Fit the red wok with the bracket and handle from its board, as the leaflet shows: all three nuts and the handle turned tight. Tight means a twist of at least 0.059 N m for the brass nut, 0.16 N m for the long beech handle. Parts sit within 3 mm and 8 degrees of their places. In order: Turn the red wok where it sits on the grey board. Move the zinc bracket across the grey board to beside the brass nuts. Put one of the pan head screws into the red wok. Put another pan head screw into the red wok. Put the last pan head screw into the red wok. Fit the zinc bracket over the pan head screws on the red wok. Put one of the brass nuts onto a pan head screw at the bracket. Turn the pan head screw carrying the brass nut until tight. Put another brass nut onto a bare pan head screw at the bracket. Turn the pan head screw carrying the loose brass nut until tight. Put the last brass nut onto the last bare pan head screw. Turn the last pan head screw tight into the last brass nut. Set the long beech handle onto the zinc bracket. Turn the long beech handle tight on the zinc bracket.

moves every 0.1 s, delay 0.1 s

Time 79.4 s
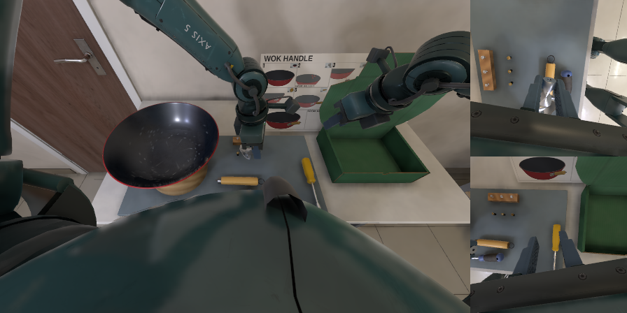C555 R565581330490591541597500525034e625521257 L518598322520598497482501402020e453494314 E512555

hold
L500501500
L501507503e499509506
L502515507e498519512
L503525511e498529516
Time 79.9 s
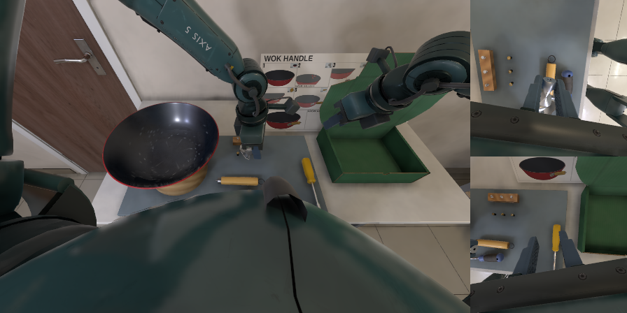C555 R565581330490591541597500525034e625521257 L518599322520598497481501402020e452496315 E512555

L504532514e499537518
L505535516500501499500e497542518
L505535516e496545516
L504534514e495543512
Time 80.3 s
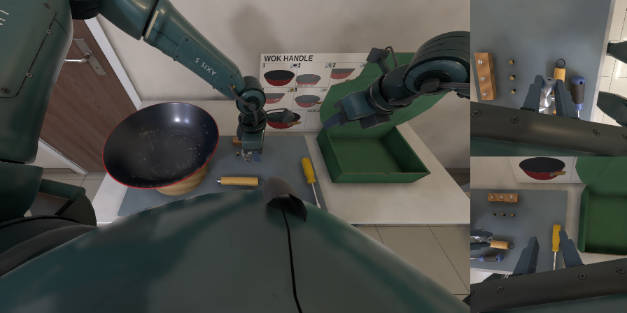C555 R565581330490591541597500525034e625521256 L519611328520598496481500402020e452511322 E512555

L504531512e496542509
L503527509e497536506
L502524505
L501521502
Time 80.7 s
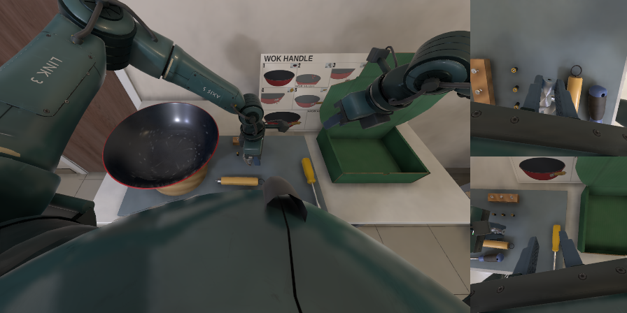C555 R565581330490591541597500525034e625521256 L521625333520598496481500402020e450529326 E512555

L501519500e501519501
L500515500e497518501
L500511500e498514500
L500505500
